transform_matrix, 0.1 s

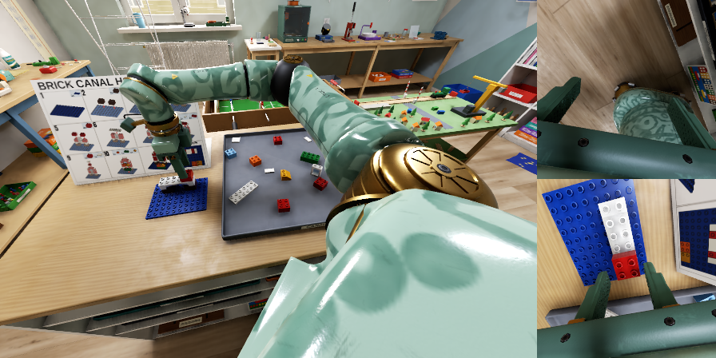R 576 -258 886, 0 0 -100, 69 -73 0, 43. L 397 240 666, 0 0 -100, 0 -100 0, 110. Base. Head -58 46. Camera 175 -68 1229, 37 -59 -72, -85 -53 0
right matrix: 0.728 0.686 0.000 0.576 0.686 -0.728 0.000 -0.258 0.000 0.000 -1.000 0.886; gripper: 0.043
left matrix: 1.000 0.001 -0.002 0.397 0.001 -1.000 0.000 0.240 -0.002 0.000 -1.000 0.666; gripper: 0.110
base: 0.000 0.000 0.000
head: -1.012 0.803

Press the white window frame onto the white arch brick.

right matrix: 0.768 0.640 0.000 0.538 0.640 -0.768 0.000 -0.289 0.000 0.000 -1.000 0.900; gripper: 0.033
